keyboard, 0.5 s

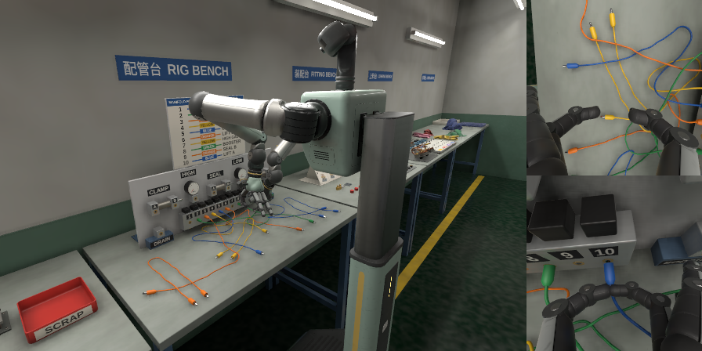R -56 591 1433, -45 77 45, 71 0 71, 0, tips 0 -12 127, 23 96 134, 0 0 128, -23 95 135. L -67 499 1125, -15 98 -15, -71 -1 70, 36, tips 0 28 128, 23 -103 129, 0 -26 130, -23 -103 129. Base. Camera 637, -1 29 96, 100 2 0

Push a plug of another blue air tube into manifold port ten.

R> a6 w5 thumb 0 -12 8 index 0 -1 0 middle 0 15 14 ring 0 3 -3
